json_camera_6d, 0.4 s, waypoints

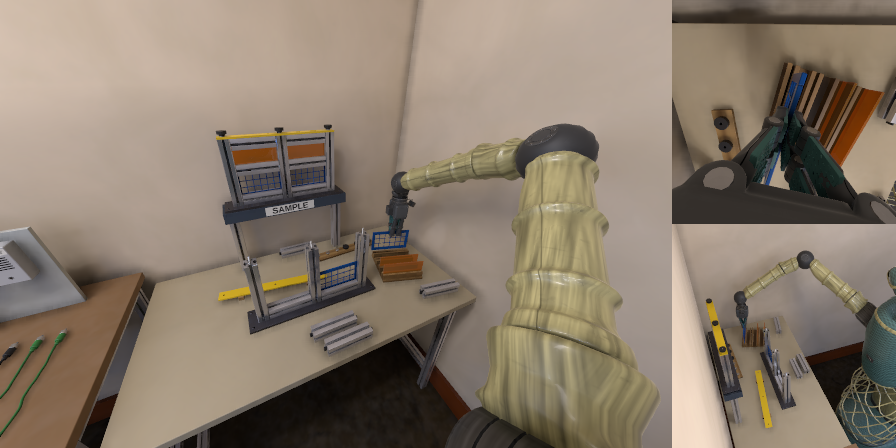R 263 35 1005, 0 86 50, 14 50 -86, 4. Base. Head -31 30. Camera 679, 0 -87 -50
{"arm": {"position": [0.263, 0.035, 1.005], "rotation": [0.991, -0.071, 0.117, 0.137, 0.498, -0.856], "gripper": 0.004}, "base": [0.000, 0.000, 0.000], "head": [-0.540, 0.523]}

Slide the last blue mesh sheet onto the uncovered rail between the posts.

{"arm": {"position": [0.151, 0.014, 0.914], "rotation": [0.978, -0.111, 0.174, 0.206, 0.485, -0.850], "gripper": 0.000}, "base": [0.000, 0.000, 0.000], "head": [-0.539, 0.524]}
